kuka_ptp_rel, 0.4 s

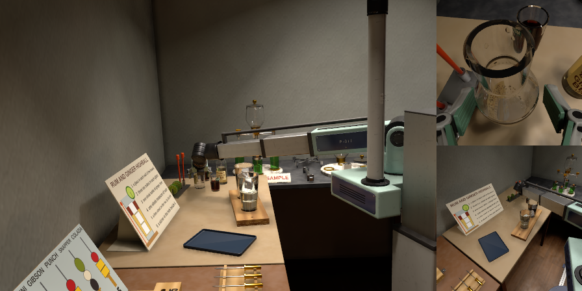R joints -47 83 177 183 -47 -60 73, 773 569 64, 76 -12 -64, -16 -99 0, 78. Torso joints 685. Base. Camera -1237 1023 614, 95 -26 -20, -28 -96 -6

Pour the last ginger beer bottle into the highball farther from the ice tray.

PTP_REL {A1 -1.32, A2 1.23, A3 -8.4, A4 -8.4, A5 0.35, A6 -1.25, A7 -0.59}
